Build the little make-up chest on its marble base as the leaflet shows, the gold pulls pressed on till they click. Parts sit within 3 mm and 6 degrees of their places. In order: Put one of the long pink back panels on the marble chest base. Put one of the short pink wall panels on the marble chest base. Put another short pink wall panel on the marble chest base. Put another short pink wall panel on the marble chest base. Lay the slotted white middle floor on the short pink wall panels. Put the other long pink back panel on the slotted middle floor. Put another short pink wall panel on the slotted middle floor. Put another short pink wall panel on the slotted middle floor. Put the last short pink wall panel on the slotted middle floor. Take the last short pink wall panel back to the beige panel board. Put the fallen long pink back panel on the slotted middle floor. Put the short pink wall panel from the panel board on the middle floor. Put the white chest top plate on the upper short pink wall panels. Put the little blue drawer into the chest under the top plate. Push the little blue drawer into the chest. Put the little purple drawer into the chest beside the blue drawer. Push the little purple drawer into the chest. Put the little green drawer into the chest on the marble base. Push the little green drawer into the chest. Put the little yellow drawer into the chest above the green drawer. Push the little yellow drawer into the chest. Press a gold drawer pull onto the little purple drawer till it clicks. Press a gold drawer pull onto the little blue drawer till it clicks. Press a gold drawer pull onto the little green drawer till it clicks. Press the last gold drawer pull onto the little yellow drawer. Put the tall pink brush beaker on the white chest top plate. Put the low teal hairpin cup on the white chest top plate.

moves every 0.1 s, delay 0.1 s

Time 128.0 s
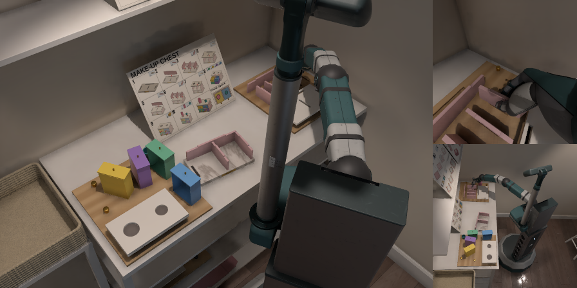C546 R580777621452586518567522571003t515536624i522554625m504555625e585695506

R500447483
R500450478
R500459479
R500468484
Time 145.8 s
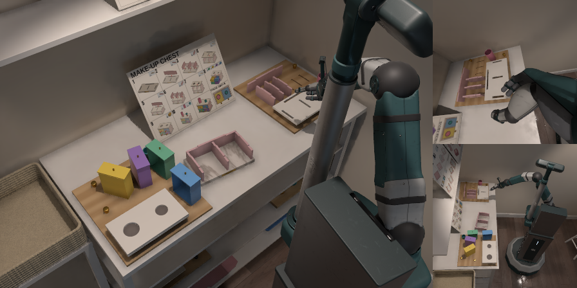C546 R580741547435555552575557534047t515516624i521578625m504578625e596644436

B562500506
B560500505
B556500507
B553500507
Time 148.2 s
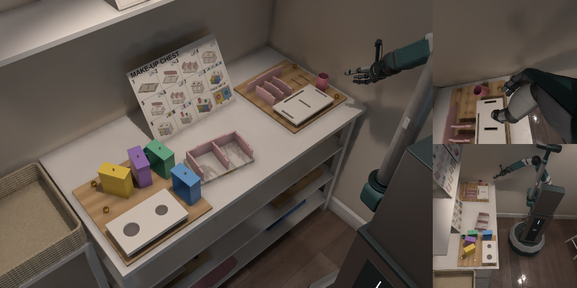C546 R628747576432551553571564529047t515516624i521578625m504578625e655645471

R480538487496516515500
R480540486495517516500
R480539486494517515500
R481538486494516514500
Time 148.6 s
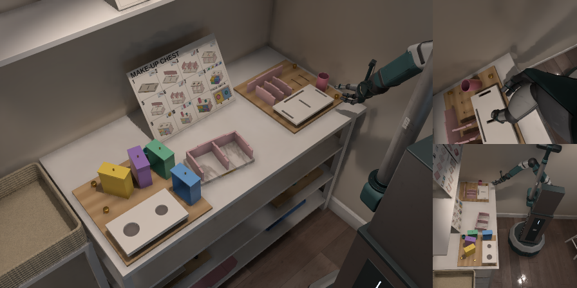C546 R620764571436540566558581508047t515516624i521578625m504578625e650652477

R483534487494514513500
R486528489495512510500
R489521491496509508500
R492514494498506505500
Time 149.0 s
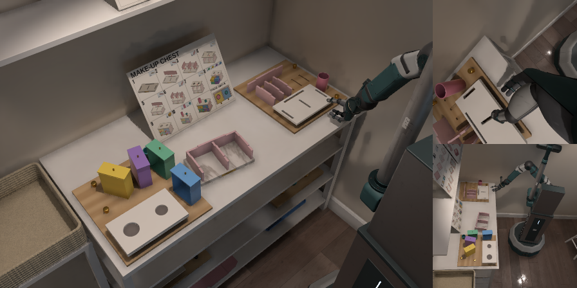C546 R613778566444535575543590491047t515516624i521578625m504578625e643660482

R495508497499504503500
R498504498
hold
R500500499500500500500
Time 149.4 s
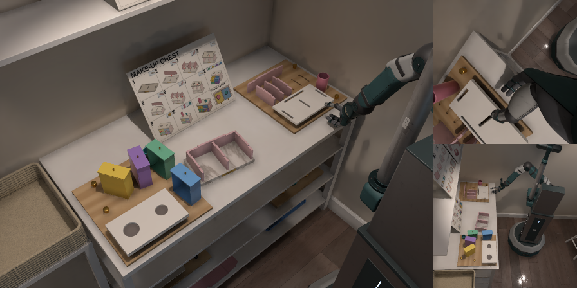C546 R611781565446533577538591487047t515516624i521578625m504578625e641662483

hold
Ri500505500m500496500
hold
hold
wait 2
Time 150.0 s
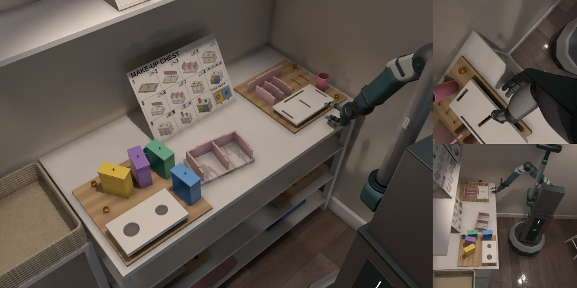C546 R611781565446533577538591487047t515516624i521582625m504574625e641662483

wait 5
R494501507
R489503514
R486506518499500501500
R484508520
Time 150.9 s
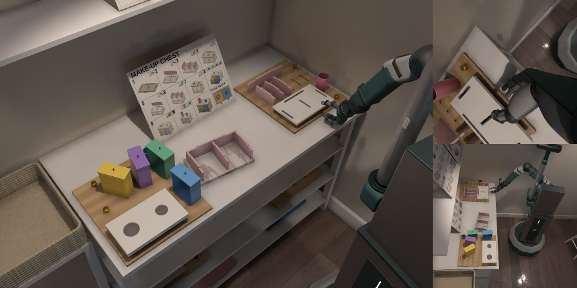C546 R608782569446533577538592487047t515516624i521582625m504574625e640665484

R484505522
R484502522500499500500
R487500518
R491499512
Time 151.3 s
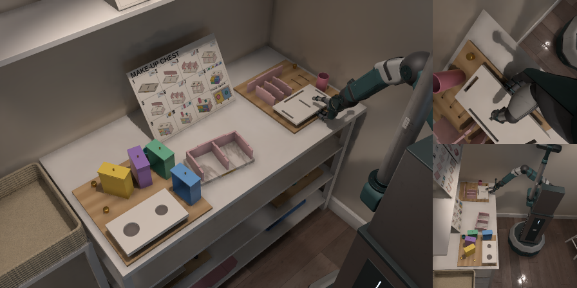C546 R601784579445534577537592486047t515516624i521582625m504573625e637672487

R495499506m501501500
hold
hold
hold
Rt500516500
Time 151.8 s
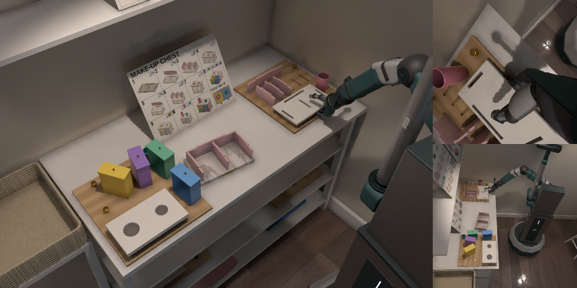C546 R599784581445534576537592486048t515516624i521582625m505574625e636675488

Rt500521499
Rt503532491
Rt505532486
Rt506530484
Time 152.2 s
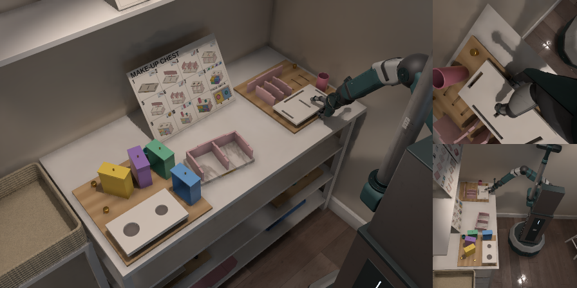C546 R599784581445534576537592486027t515536623i521582625m505574625e636675488

Rt506524483
Rt505521482
Rt505521479m499498500
Rt503520480m499495499
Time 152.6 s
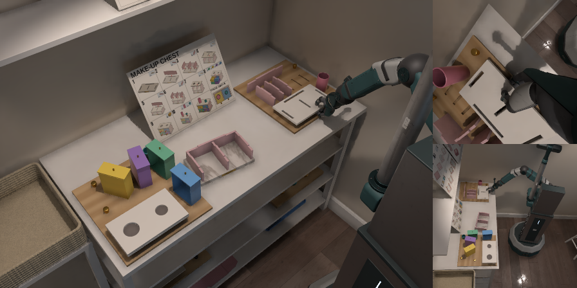C546 R599783581445533577537592487005t521560610i521584625m505576626e636674488

R502504498t503519483i500495501m499493499
Rt502518483i500492501m499490498
Ri499489501m500488498
R501503499i499487499m501487496
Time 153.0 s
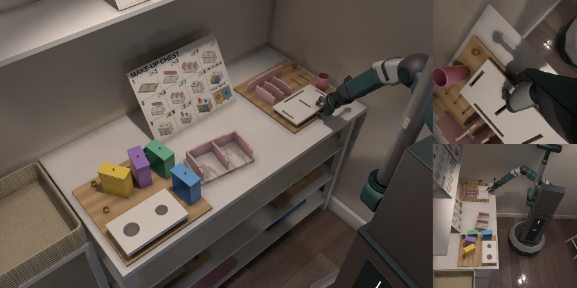C546 R599783581445533577537592487004t521562610i521586626m503576626e636674488

R500498499501500500500
R500492500502500501500
R500488500503500501500t503518482i501501500m502498498
R500487499504500502500i502503501m503496498
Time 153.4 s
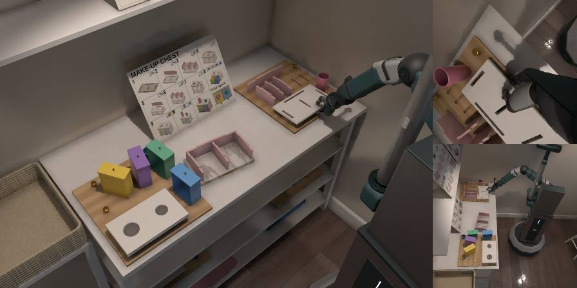C546 R599781581445531577536592489001t521562610i520581625m503576626e637673487

R500488499507500503500i503504501m503493497
R500487500509500504500i503498501m501484496
R500486499509500504500i501493501m500482496
R500483499508500504500t501512488i500490501
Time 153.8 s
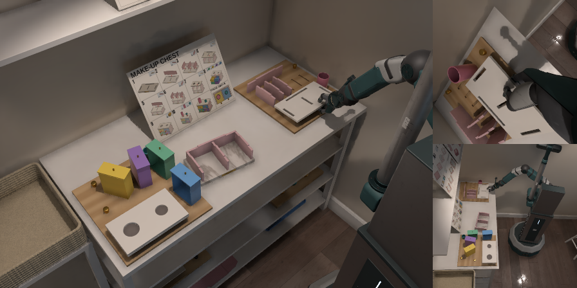C546 R599776581444521580533594498003t522567605i523588626m506583626e637670486

R500478499506500503500
R500475500504500502500
R499479500503500501500
R499486500502500501500
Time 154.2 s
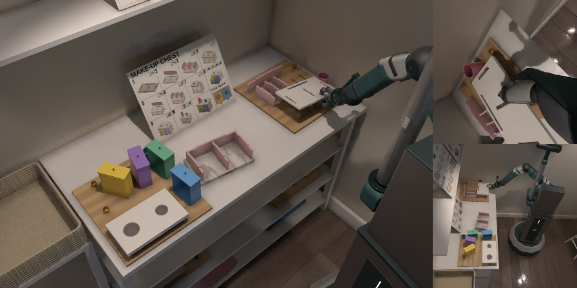C546 R599766581443512581529595507003t526565607i523587626m506579625e638665483

hold
R500498499
Rm500483496
hold
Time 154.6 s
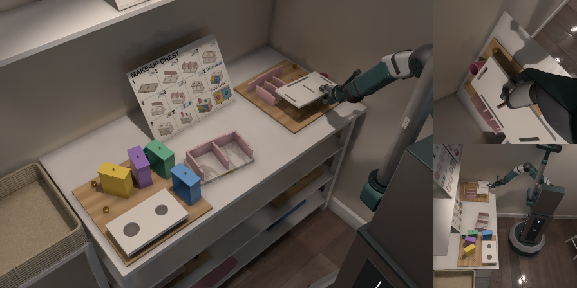C546 R599763581443510582528596508004t524565607i523587626m505581626e639663482

R500499499
R504497496t501514486m501482495
R509494492501501500500
R516489485502501501500
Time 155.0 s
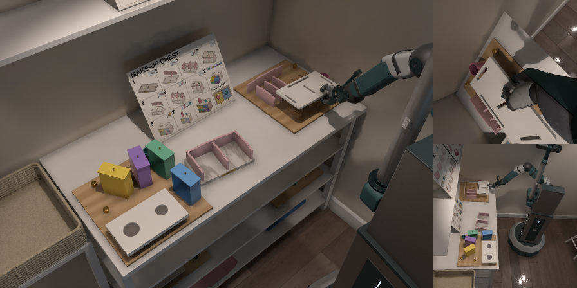C546 R600763580443510582528596508003t524566607i523587626m505581626e639662482

R521485479502502500500
R521485479502502500500
R518488482
R512491487501501500500
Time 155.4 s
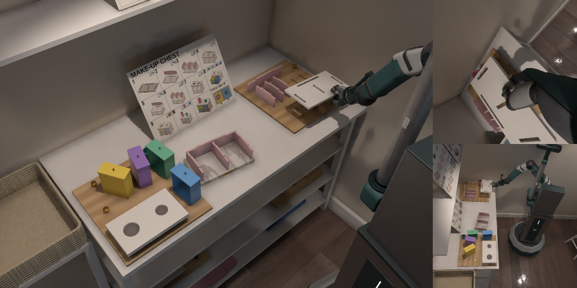C546 R608757573445508583529595510002t524567606i523587626m506581626e643654477

R507494492
hold
hold
hold
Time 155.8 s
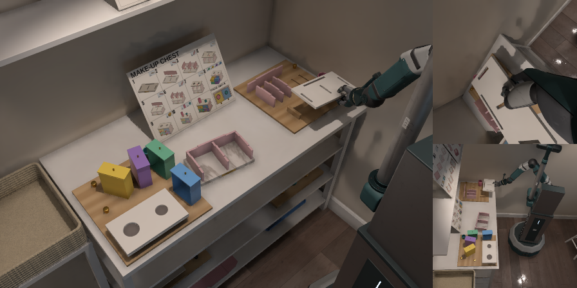C546 R612754569446507584529595510002t525566606i523587626m506580626e645651474

B498500500
R500499499 B493500500
B485500499
B477500498
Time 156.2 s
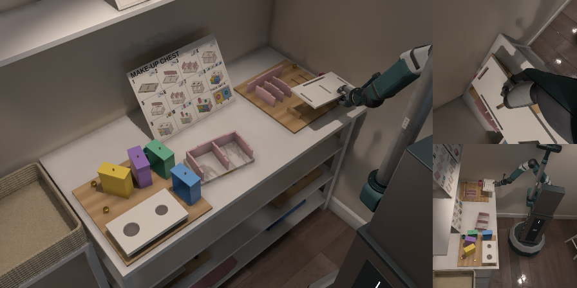C546 R611754568446507584529595510002t525566606i523587626m506579626e644651473

B470500498
B463500498
B456500497
B450500497
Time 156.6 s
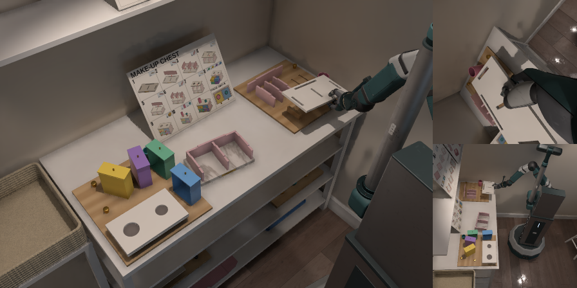C546 R601754562446507584529595510002t525566606i523587626m506579626e633651467

B446500497
B441500496
B437500496
B434500496
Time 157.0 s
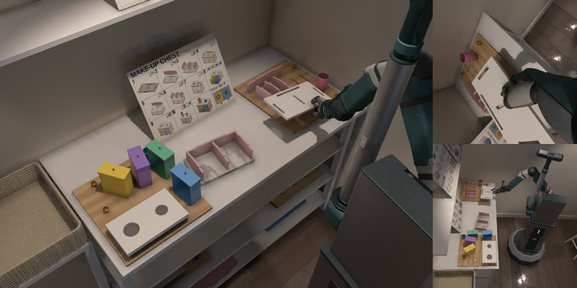C546 R581754551447507584529595510002t525566606i523587626m506579626e613651456

B431501495
B430501495
B430500498
B430500498
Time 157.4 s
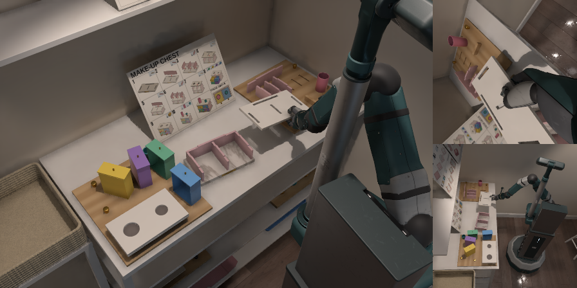C546 R557754537448507585529595510002t526566606i523587626m506579626e587651442

B431500496
B434500496
B438500496
B441500496
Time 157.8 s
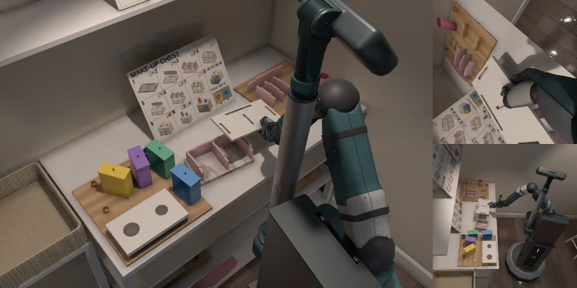C546 R531754524449507586529595509002t526566606i523587626m506579626e561651428

B445500496
B451500497
B457500497
B464500498
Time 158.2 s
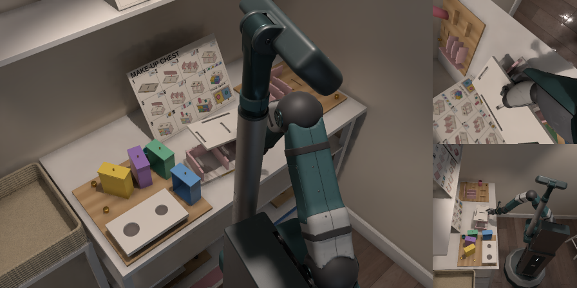C546 R511754513450507586529595509002t526566606i523587626m506579625e540651417

B471500498
B479500499
B486500499
hold
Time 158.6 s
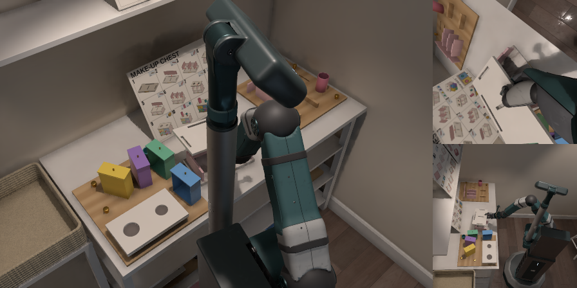C546 R500754507450507587530595509001t526566606i523587626m506578625e528651411

hold
hold
hold
hold
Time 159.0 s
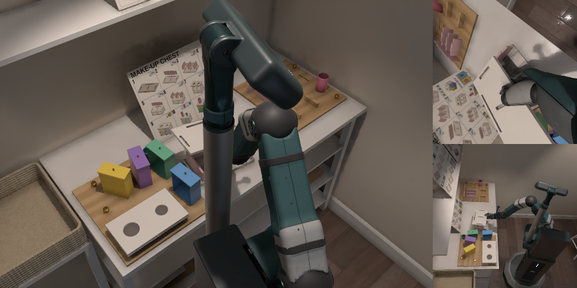C546 R500754507451507587529595509001t527566606i523587626m506577625e527651410

hold
hold
B497500500
B486500500
